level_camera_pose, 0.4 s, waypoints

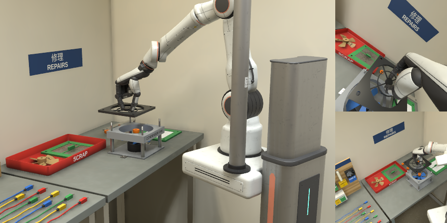R -181 419 1889, -5 100 3, -89 -6 45, 13, tips 21 42 177, 22 88 178, 10 64 89, -15 61 79, -31 60 72. Base. Camera 605, 0 23 97, 100 0 0
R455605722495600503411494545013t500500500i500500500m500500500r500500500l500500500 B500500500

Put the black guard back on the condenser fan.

R466610710496600502411495545000t501516496i502485496m500499500l501499501
